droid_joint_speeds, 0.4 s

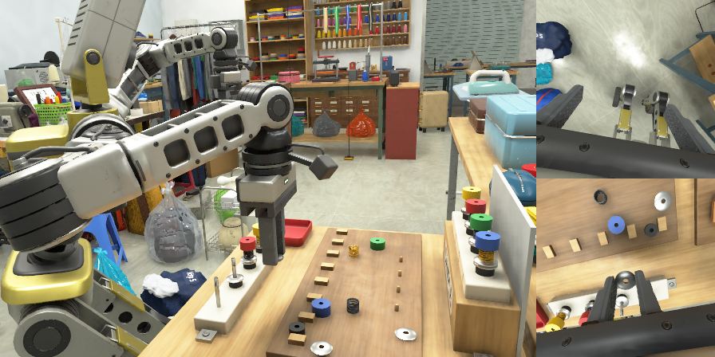R joints 83 109 -66 120 -80 104 -127, 248 -471 101, 0 -1 -100, -65 -76 1, 26. L joints 135 44 -110 100 123 -97 52, 404 199 212, 0 0 -100, 0 -100 0, 110. Torso joints 284. Base. Camera 32 -1014 377, 35 89 -27, 92 -38 -6

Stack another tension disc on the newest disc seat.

[0.15, 0.19, -0.04, 0.62, 0.19, -0.03, 0.44, 1.00, 0.00, 0.00, 0.00, 0.00, 0.00, 0.00, 0.00, 0.00, 0.002, 0.000, 0.000, 0.000]
